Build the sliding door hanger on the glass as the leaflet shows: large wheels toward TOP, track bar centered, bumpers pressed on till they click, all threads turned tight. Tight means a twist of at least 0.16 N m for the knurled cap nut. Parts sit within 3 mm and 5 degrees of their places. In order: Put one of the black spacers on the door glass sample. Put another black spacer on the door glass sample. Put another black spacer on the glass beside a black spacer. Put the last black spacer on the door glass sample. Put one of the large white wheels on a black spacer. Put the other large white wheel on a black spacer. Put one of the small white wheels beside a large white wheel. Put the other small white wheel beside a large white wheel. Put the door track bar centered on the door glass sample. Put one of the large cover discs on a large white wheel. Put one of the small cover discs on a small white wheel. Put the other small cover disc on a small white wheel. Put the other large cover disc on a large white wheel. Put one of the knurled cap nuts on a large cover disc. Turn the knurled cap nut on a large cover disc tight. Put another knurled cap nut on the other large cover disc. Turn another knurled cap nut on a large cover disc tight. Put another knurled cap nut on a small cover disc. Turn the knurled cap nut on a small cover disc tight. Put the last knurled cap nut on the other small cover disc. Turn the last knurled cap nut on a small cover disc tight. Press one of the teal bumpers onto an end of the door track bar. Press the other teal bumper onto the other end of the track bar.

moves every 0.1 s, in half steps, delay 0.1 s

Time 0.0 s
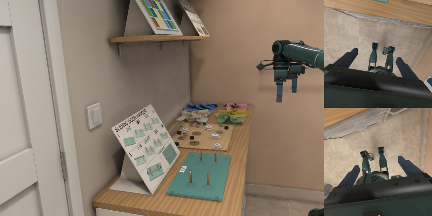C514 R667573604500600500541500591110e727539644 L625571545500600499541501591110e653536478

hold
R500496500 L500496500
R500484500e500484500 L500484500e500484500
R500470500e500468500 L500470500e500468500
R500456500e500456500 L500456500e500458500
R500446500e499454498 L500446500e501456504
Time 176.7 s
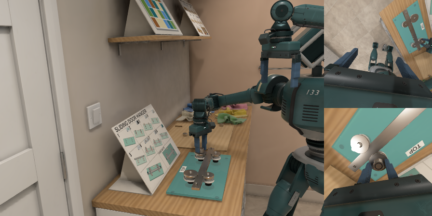C514 R539632558500600500433501426038e567589626 L590542466501600500461501592110e658506441

R500500500500386502500
R500500500500386500500
R500500500500388500500
R500500500498388500500e498486502
R500500500498386502500
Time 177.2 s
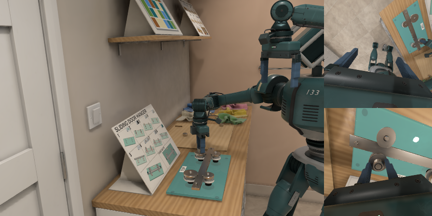C514 R539632558500600500538500408038e566587626 L590542466501600500461501592110e658506441

R500498500500388502500
R500500500500388502500
R500500500500388500500
R500500500500386500500
R500500500500386500500
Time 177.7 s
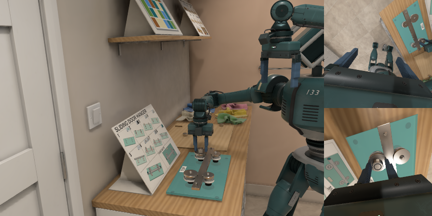C514 R539632558500600501597500474038e566586627 L590542466501600500461501592110e658506441

R500500500498388500500
R500500500498388500500
R500500500500388502500
R500500500500388502500
R500500500500386502500
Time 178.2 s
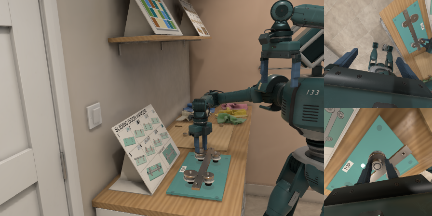C514 R539632558500600501573500568038e566585627 L590542466501600500461501592110e658506441

R500500500500386500500
R500500500500386500500
R500500500500388500500e498488502
R500500500500388502500
R500498500498388502500
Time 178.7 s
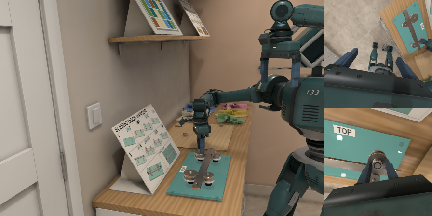C514 R539632558500600501470499595038e566583627 L590542466501600500461501592110e658506441

R500500500500398500482
R500500500500446500500
R500500500500504500500
R500500500500560500500
R500500500500596500500
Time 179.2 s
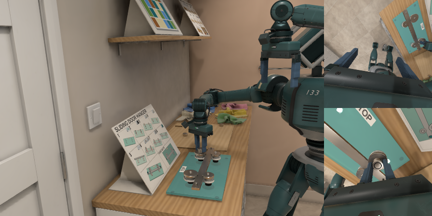C514 R539632558500600500439500579029e566583627 L590542466501600500461501592110e658506441

R500500500500614498500
R500500500500618498500
R500500500500616498500
R500500502500616498500
R500500502500614498500
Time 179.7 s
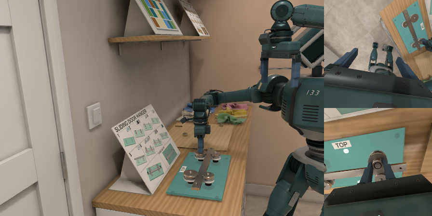C514 R539632558500600500535500594029e566584627 L590542466501600500461501592110e658506441

R500500502500616498500
R501500504502616500500e500498500
R501500504502616498500
R501500504502616498500
R501500504502616498500
